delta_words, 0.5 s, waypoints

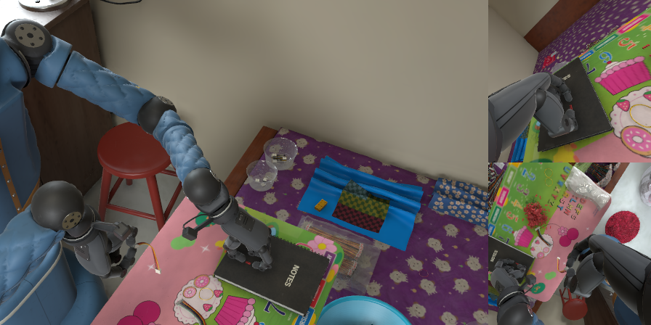R -169 795 558, 47 56 68, -31 83 -47, 0, tips 17 38 107, 25 55 109, 6 45 63, -14 43 56. L 47 984 651, 4 100 -2, -96 4 28, 7, tips 17 -30 108, 25 -63 109, 6 -44 74, -13 -40 67. Camera 1254, 3 72 69, 100 -4 0

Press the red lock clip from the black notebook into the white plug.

R right 0t502506498i500492495m500500500r500500500 L down 3 tipaway 0 close 1t500500501i499500500m500500500r500500500
